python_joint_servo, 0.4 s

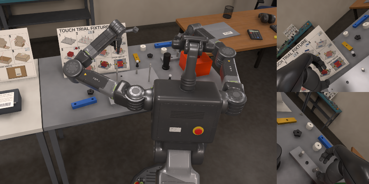R joints 103 8 -91 38 95 -56 -5, 733 -43 83, 0 0 -100, 83 56 0, 30, tips 15 25 124, 23 69 125, 6 69 125, -10 40 67, -21 39 59. L joints 111 69 -71 112 74 -95 54, 490 347 211, 0 0 -100, -97 -25 0, 30, tips 15 -24 125, 24 -69 125, 6 -70 126, -10 -40 66, -21 -40 59. Torso joints 188. Base. Camera -845 213 1084, 74 0 -67, 3 -100 4
right.servo_j([1.797, 0.144, -1.582, 0.671, 1.665, -0.976, -0.079])
right.gripper.move(0.030)
right.move_thumb(0.015, 0.025, 0.124)
right.move_index(0.023, 0.069, 0.125)
right.move_middle(0.006, 0.069, 0.125)
right.move_ring(-0.010, 0.040, 0.067)
right.move_little(-0.021, 0.039, 0.059)
left.servo_j([1.931, 1.202, -1.244, 1.963, 1.287, -1.660, 0.939])
left.gripper.move(0.030)
left.move_thumb(0.015, -0.024, 0.125)
left.move_index(0.024, -0.069, 0.125)
left.move_middle(0.006, -0.070, 0.126)
left.move_ring(-0.010, -0.040, 0.066)
left.move_little(-0.021, -0.040, 0.059)
torso.move(0.188)
base.move(0.000, 0.000, 0.000)

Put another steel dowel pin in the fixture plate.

right.servo_j([1.796, 0.151, -1.580, 0.676, 1.664, -0.977, -0.081])
right.move_thumb(0.015, 0.024, 0.124)
right.move_ring(-0.010, 0.040, 0.066)
left.servo_j([1.932, 1.197, -1.244, 1.964, 1.287, -1.663, 0.944])
left.move_middle(0.006, -0.069, 0.126)
left.move_little(-0.022, -0.040, 0.059)
